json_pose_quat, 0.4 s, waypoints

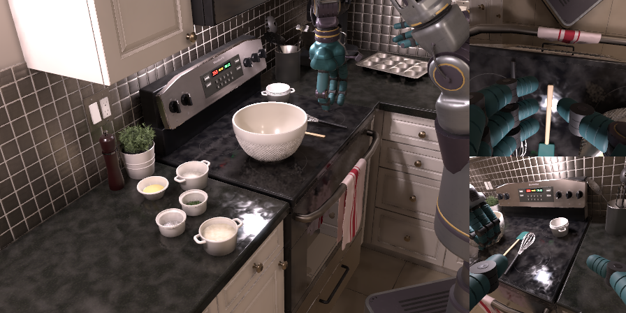R 721 -33 275, 25 93 -28, 94 -30 -17, 122, tips 0 -77 232, 37 165 206, 0 74 234, -37 165 206. L 527 353 156, 0 -6 -100, -78 63 -4, 27, tips 0 29 232, 37 -26 235, 0 -26 235, -37 -26 235. Camera -1053 1001 921, 85 -15 -50, -21 -98 -6
{"right": {"position": [0.721, -0.033, 0.275], "rotation": [0.409, -0.675, -0.428, -0.441], "gripper": 0.122, "thumb": [0.000, -0.077, 0.232], "index": [0.037, 0.165, 0.206], "middle": [0.000, 0.074, 0.234], "ring": [-0.037, 0.165, 0.206]}, "left": {"position": [0.527, 0.353, 0.156], "rotation": [0.011, 0.430, -0.903, 0.026], "gripper": 0.027, "thumb": [0.000, 0.029, 0.232], "index": [0.037, -0.026, 0.235], "middle": [0.000, -0.026, 0.235], "ring": [-0.037, -0.026, 0.235]}}

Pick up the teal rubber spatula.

{"right": {"position": [0.720, -0.033, 0.275], "rotation": [0.409, -0.674, -0.429, -0.441]}, "left": {"position": [0.532, 0.351, 0.148], "rotation": [-0.002, 0.415, -0.910, 0.011], "index": [0.037, -0.027, 0.235], "middle": [0.000, -0.027, 0.235], "ring": [-0.037, -0.027, 0.235]}}
